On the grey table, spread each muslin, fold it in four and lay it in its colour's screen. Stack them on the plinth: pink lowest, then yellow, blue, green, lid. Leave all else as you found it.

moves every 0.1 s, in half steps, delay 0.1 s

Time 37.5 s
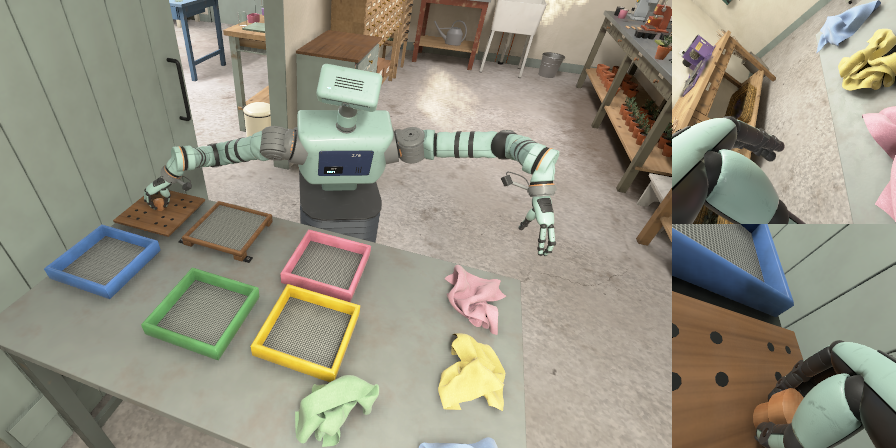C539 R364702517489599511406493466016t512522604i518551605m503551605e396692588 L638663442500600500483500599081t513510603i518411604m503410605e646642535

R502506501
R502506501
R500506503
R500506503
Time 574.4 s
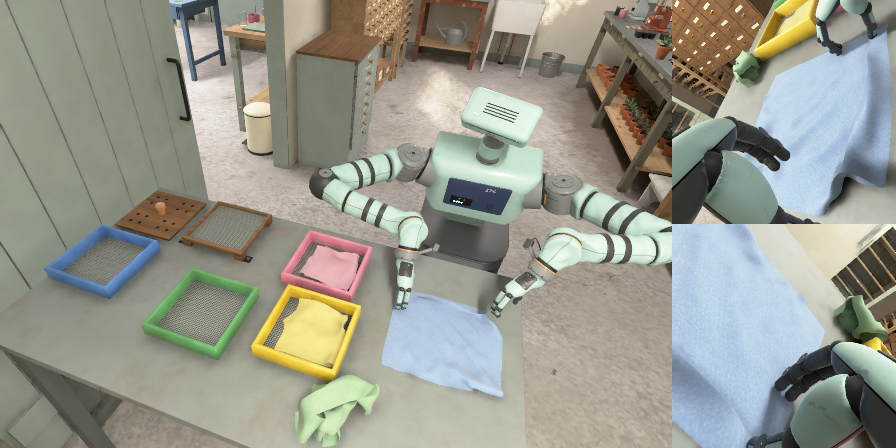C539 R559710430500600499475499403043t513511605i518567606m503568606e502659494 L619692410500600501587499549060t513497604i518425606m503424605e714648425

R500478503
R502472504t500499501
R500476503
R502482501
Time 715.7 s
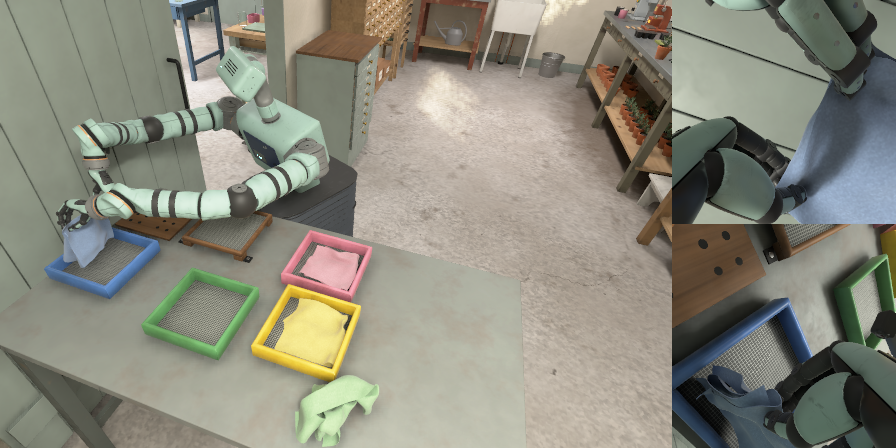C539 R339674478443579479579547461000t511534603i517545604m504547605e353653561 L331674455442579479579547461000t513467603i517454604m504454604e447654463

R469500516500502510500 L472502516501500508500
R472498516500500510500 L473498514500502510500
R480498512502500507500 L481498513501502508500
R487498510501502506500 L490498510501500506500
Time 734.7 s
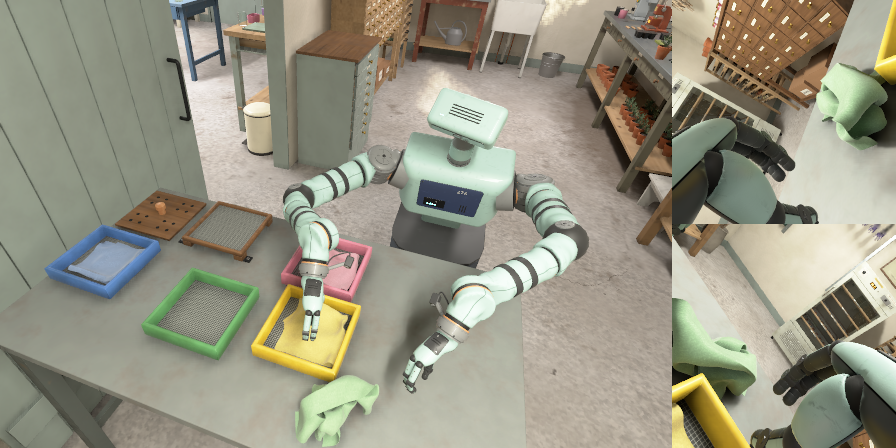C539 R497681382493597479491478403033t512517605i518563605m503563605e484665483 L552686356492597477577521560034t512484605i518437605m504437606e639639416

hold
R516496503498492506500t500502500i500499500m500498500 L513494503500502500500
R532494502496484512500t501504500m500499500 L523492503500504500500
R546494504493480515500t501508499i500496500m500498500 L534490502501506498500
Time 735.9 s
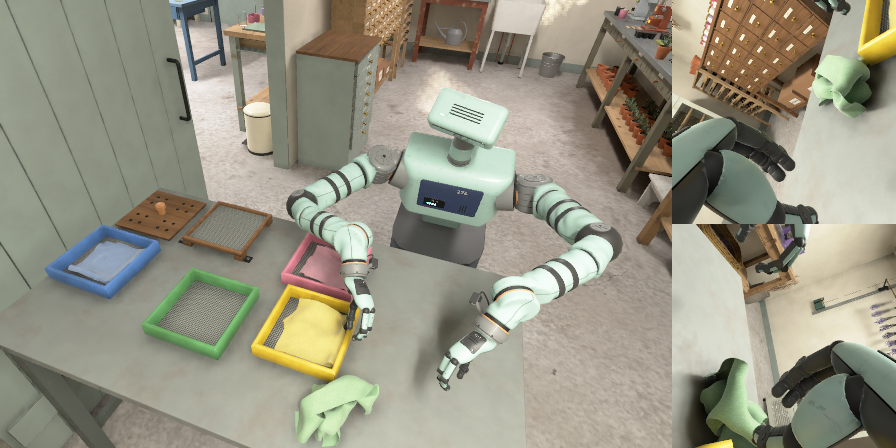C539 R522681381474587459542472414027t513520604i518559605m504560605e486668480 L570682355492597477585519549034t512484605i518437605m504437606e656639414

R535532485498482532500 L520498501500506497500
R533532485498484532500 L520496501501506498500e506502499
R533532485495484532500 L520496501500504500500e508504499
R533532485495482532500 L517496501498504499500e508510499
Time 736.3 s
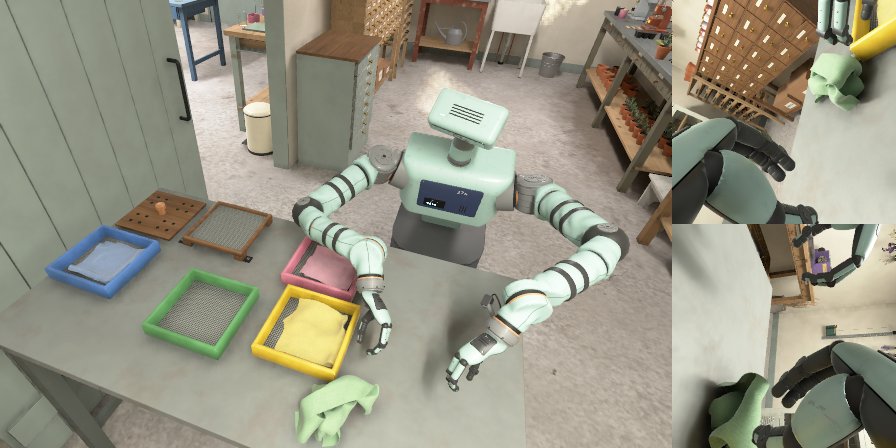C539 R529689376458576451561484422027t513520604i518559605m504560605e492672475 L575682354492597477588518544034t512484605i518437605m504437606e661639414

R530532486496482530500 L517498501500506497500e504510498
R519530482500488523500 L512496502
R509528479500494516500 L507496503500502500500
R502526478500496510500
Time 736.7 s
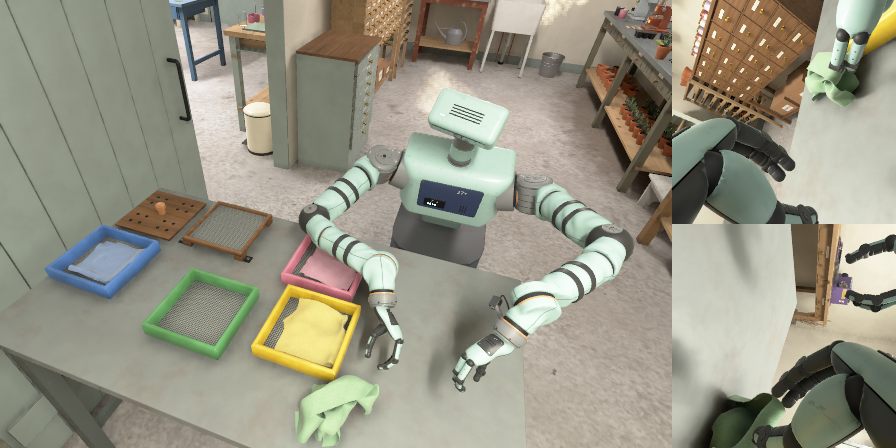C539 R533696371450568446570495429027t513520604i518559605m504560605e497674471 L577682354492597477589517542034t512484605i518437605m504437606e663639414

R498524477499498507500
R496524476501498506500
R496522479501498506500
R498516483499498504500 L500498503
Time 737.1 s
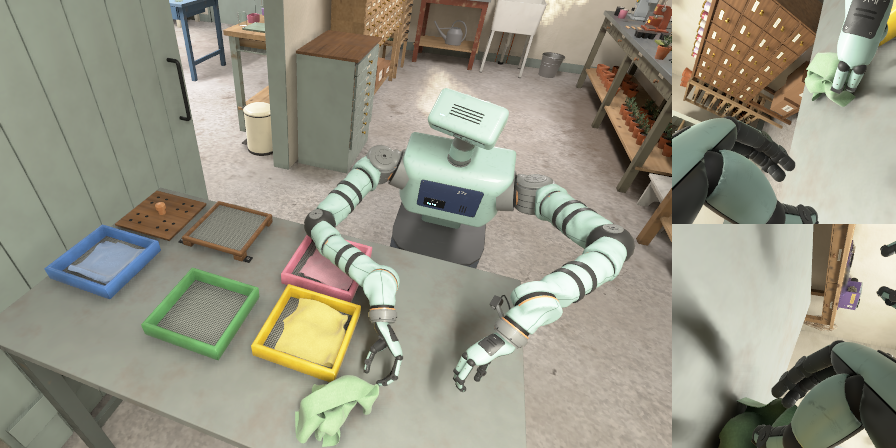C539 R533703366447565446571499430027t513520604i518559605m504560605e501676468 L577682354492597477589517542034t512484605i518437605m504437606e663639414

R499510489499500504500
R500504497
hold
hold
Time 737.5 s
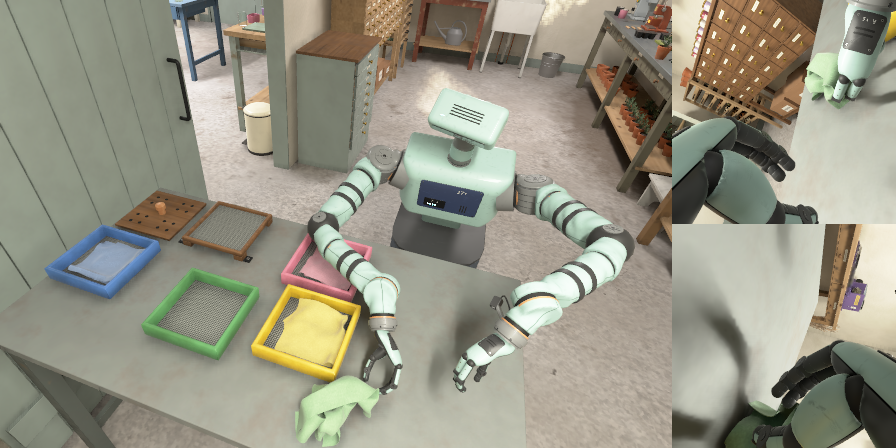C539 R532704364446564445571500430027t513520604i518559605m504560605e502677467 L577682354492597477589517542034t512484605i518437605m504437606e663640414

hold
hold
R499496502
L497496503
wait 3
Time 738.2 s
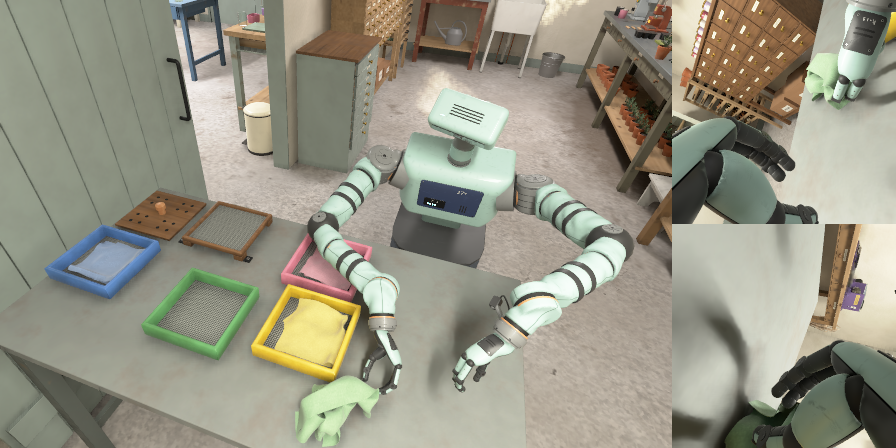C539 R532704364446564445571500430027t513520604i518559605m504560605e502677467 L577682354492597477589517542034t512484605i518437605m504437606e663640414

R500500500
R501506498
R504512495
R503514493
R502510494
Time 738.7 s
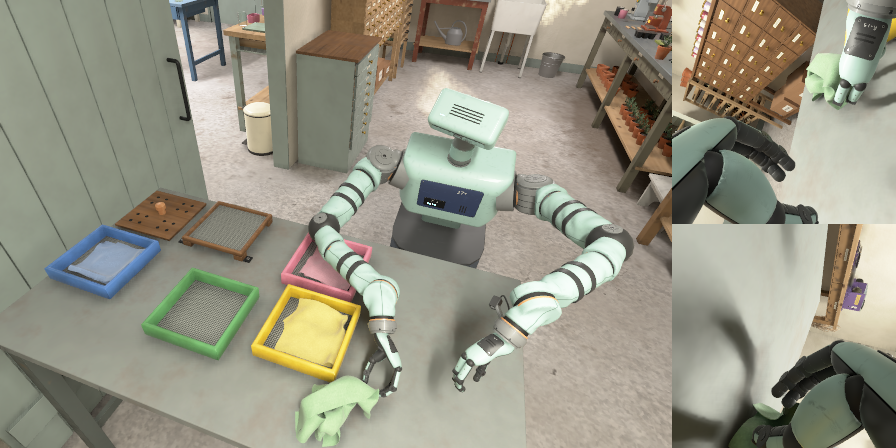C539 R532706363446564445571500430027t513520604i518559605m504560605e503678467 L577682354492597477589517542034t512484605i518437605m504437606e663640414

R503506497
R502502501
hold
hold
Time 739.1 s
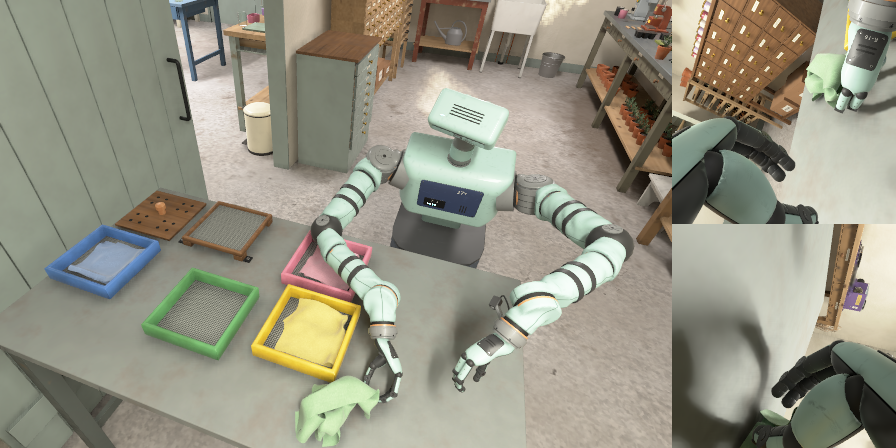C539 R533709361446564445571500430027t513520604i518559605m504560605e505679466 L577682354492597477589517542034t512484605i518437605m504437606e663640414

hold
hold
R500496497
R496496492
R494496488498500499500
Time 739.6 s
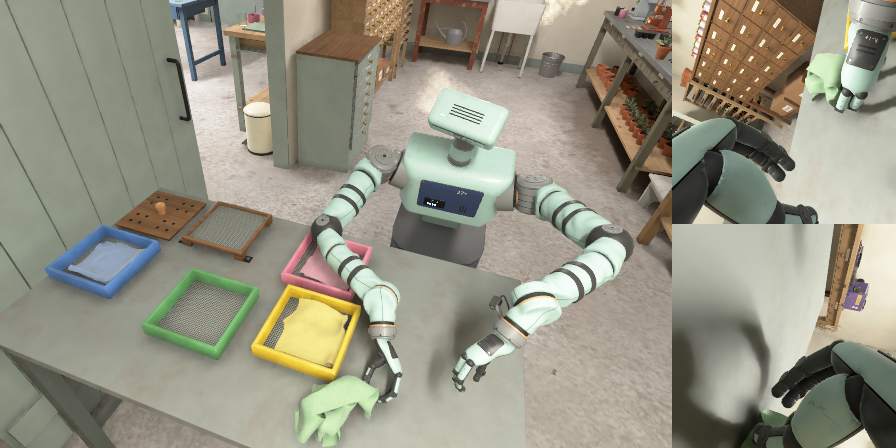C539 R532709361446564445571500430027t513520604i518559605m504560605e505678465 L577682354492597477589517542034t512484605i518437605m504437606e663640414

R491496485
R493496484
R494496485
R497496485
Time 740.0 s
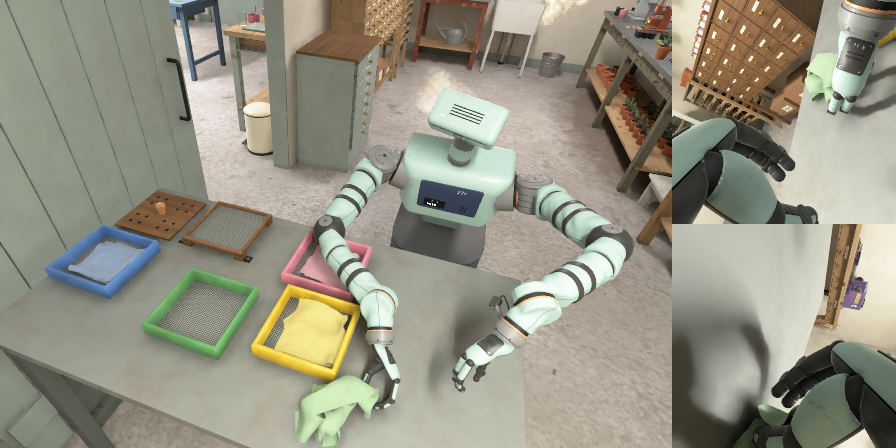C539 R531709357447564445571500430027t513520604i518559605m504560605e508677463 L577682354492597477589517542034t512484605i518437605m504437606e663640414

R501496486
R500496490
R499498494
hold
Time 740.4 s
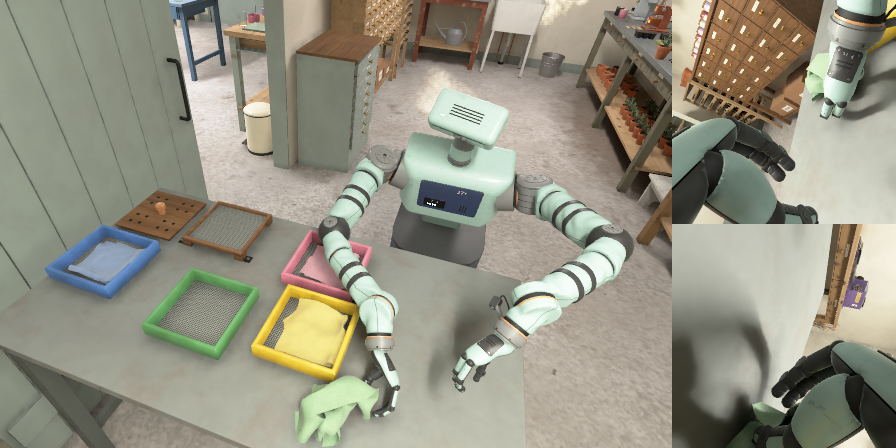C539 R530709354446564445571500430027t513520604i518559605m504560605e510676462 L577682354492597477589517542034t512484605i518437605m504437606e663640414

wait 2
R500496503
Rt500504500i500495500m500495500
hold
Ri500495500m500495500
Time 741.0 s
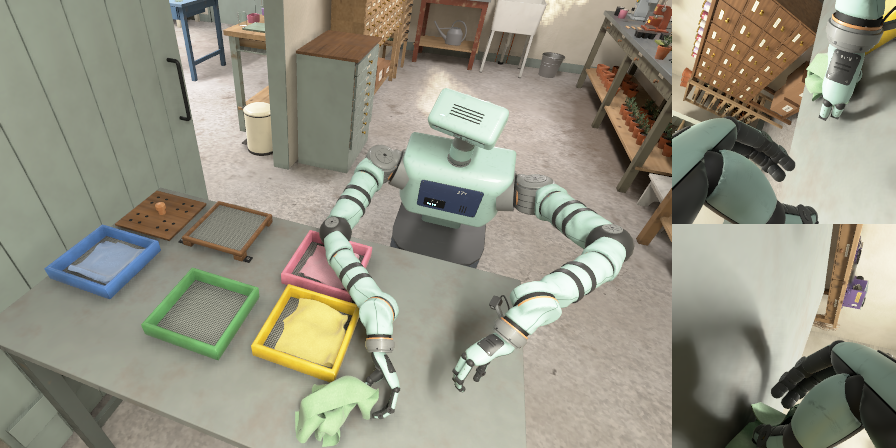C539 R530709353446564445571500430024t513521604i518557605m504558605e511676461 L577682354492597477589517542034t512484605i518437605m504437606e663640414

Rt500504500i500495500m500495500
Ri500495500m500495500
Rt500503500i500495500m500495500
Rt500503500i500495500m500495500
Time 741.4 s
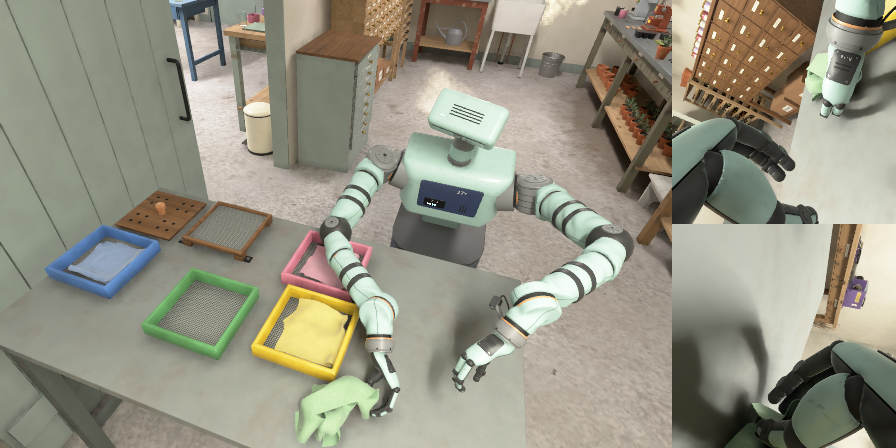C539 R530709353446564445571500430014t513525604i517551605m504552605e511676461 L577682354492597477589517542034t512484605i518437605m504437606e663640414

Rt500504500i500495500m500495500
Ri500494500m500495500
Rt499504500i500494500m500495500
Rt499504500i500494499m500495500
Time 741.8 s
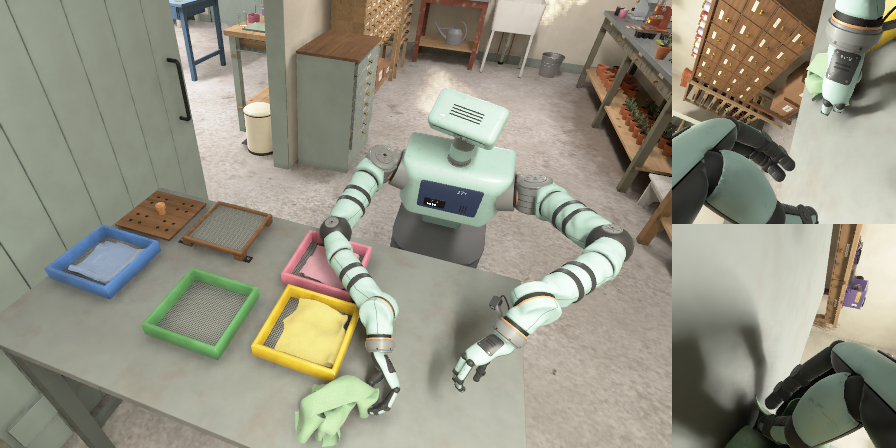C539 R530709353446564445571500430003t513529604i518545606m504545606e511676461 L577682354492597477589517542034t512484605i518437605m504437606e663640414

Rt500504500i500494498m500495499
Rt500504500i500495498m500494499
Rt500506500m500495500
hold
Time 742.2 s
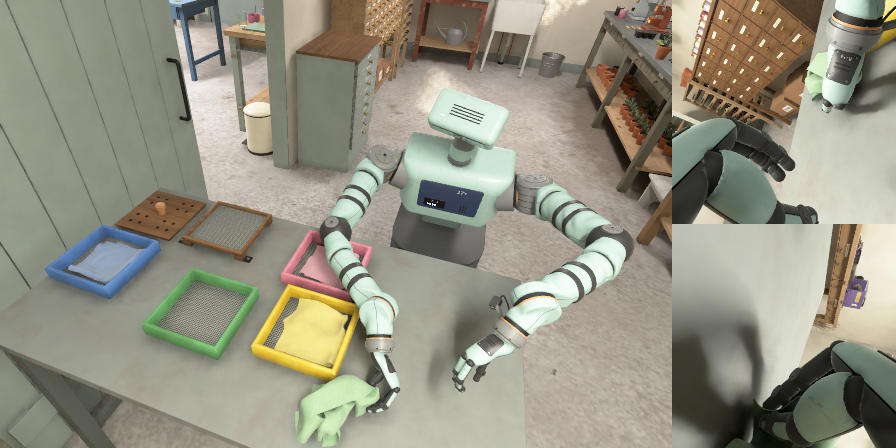C539 R530709353446564445571500430000t512530605i518542605m503540606e511676461 L577682354492597477589517542034t512484605i518437605m504437606e663640414

Rt501505499i500499500m500499499
Rt502512496i499494498m500496497
Rt502517494i499490496m501494497
Rt502518493i498489495m501493497
Rm501494497
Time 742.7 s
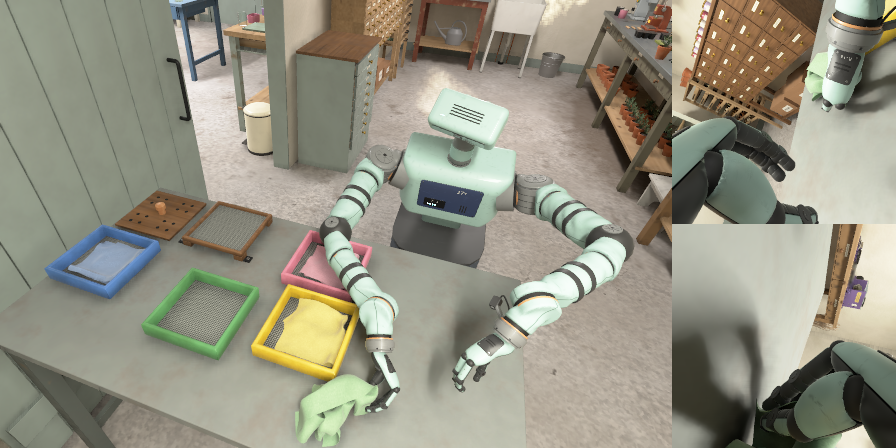C539 R530709353446564445571500430000t512532605i518542605m503539605e511676461 L577682354492597477589517542034t512484605i518437605m504437606e663640414

Ri498490496
hold
hold
hold
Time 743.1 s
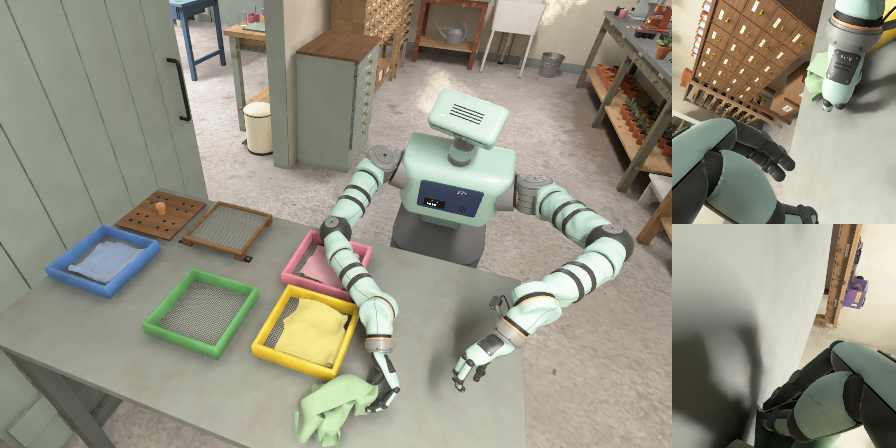C539 R530709353446564445571500430000t512532605i518541605m504539606e511676461 L577682354492597477589517542034t512484605i518437605m504437606e663640414

hold
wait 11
R505492504501498498500 L509494505
R509490502503498497500 L516494505501502498500
R513486503504500495500 L525492505501504498500
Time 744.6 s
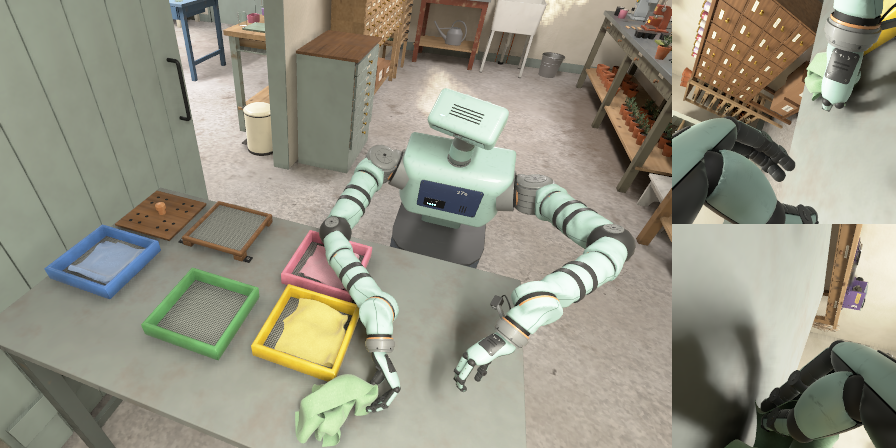C539 R531708353447565445572499431000t512532605i519540605m504540606e511676461 L578682354492597478589517541034t512484605i518437605m504437606e663639414

R516482503507498495500 L530490504501504498500
R517482501507498495500 L532490505501504498500
R517482501507498495500 L532490505503504500500
R516482503507498495500 L532490505503504500500
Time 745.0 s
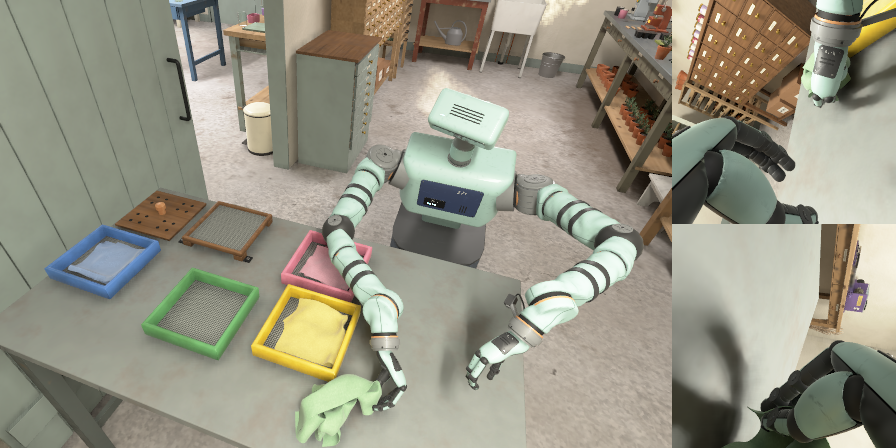C539 R534706352450569448573500431000t512532605i519540605m504540606e513674460 L585680355492597479591515539034t512484605i518437605m504437606e668640415

R517480504505498494500 L532488508503504500500
R521472506505498494500 L540486512505508504500
R522464510508496493500 L544482515507510511500
R524464512508496493500 L547482515506512515500
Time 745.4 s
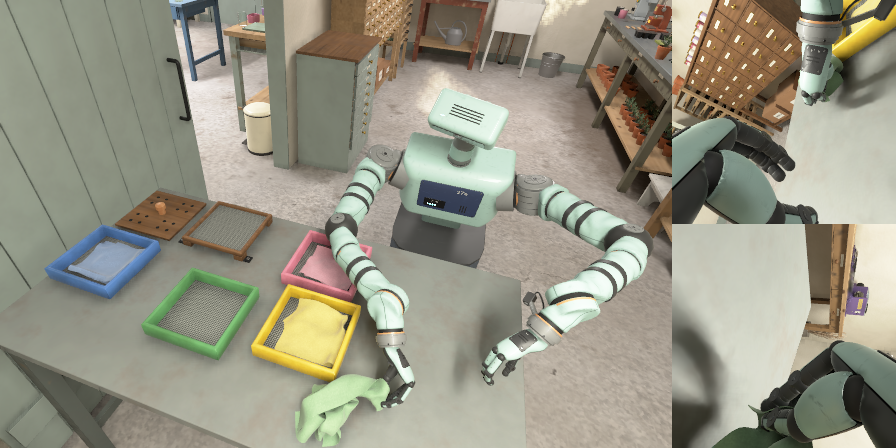C539 R539700353455575451574500433000t512532605i519540605m504540606e515670458 L594678356488598483592518534034t512484605i518437605m504437606e678641417

R524462512508496493500 L547482515507512516500
R524462512508496493500 L547482515509512515500
R522462510508496493500 L544482515507512513500
R522462510508496493500 L544484515507512513500
